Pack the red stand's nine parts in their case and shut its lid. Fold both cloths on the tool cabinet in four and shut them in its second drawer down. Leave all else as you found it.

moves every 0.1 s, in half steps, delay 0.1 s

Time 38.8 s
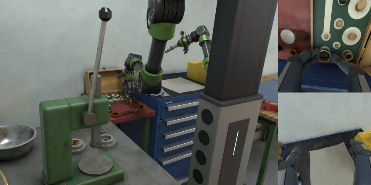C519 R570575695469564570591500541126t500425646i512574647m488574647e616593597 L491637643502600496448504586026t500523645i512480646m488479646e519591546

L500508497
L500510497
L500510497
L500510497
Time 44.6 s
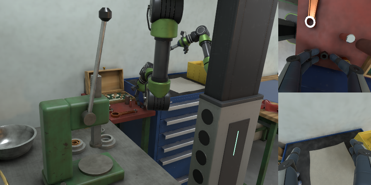C519 R570575695469564570591500541126t500425646i512574647m488574647e616593597 L513644610503600496435505576026t500522645i512479646m488479646e527598514

Lt500496500i500504500m500504500
Lt500496500i500504500m500504500
Li500504500m500504500
Lt500496500i500504500m500504500
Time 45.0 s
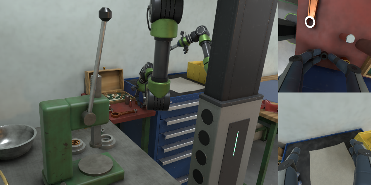C519 R570575695469564570591500541126t500425646i512574647m488574647e616593597 L513644610503600496435505576016t500517645i512484646m488484646e527598514

Lt500501500i500504500m500501500
Lt500499500i500501500
Lt500495498i500503498m500504498
Lt500491496i500506497m500507497
Lt500490496i500507497m500508497
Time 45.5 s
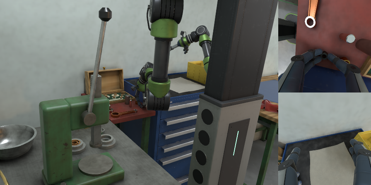C519 R570575695469564570591500541126t500425646i512574647m488574647e616593597 L513644610503600496435505576013t500516645i512486647m488485646e527598514

hold
hold
L500484497
L499468499
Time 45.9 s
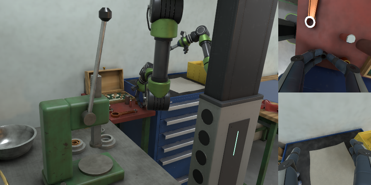C519 R570575695469564570591500541126t500425646i512574647m488574647e616593597 L513644610503600496435505576010t500514644i512487646m488486646e527598514

L499448499
L496432502
L490432510
L484438520500496500500
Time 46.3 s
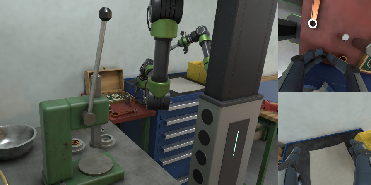C519 R570575695469564570591500541126t500425646i512574647m488574647e616593597 L513637610503600496435505576010t500514644i512487646m488486646e527598515

L472456536500492500500
L462470550500488500500
L453482560500486500500
L447488566500486500500
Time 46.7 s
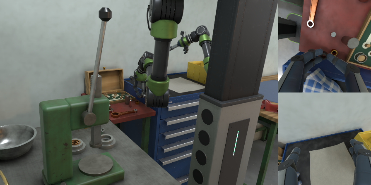C519 R570575695469564570591500541126t500425646i512574647m488574647e616593597 L509629616503600496433505574010t500514644i512487646m488486646e526597522

L446492567503486500500
L446494567503486500500
L446496567503486500500
L444496566501484501500
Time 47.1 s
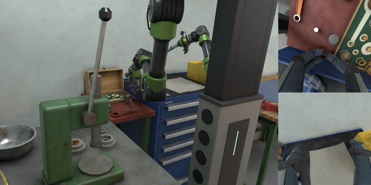C519 R570575695469564570591500541126t500425646i512574647m488574647e616593597 L501628627504600496427505568010t500514644i512487646m488486646e524595534

L443500562500476500500
L440504559500470500500
L436510555501462501500
L434514553501460501500
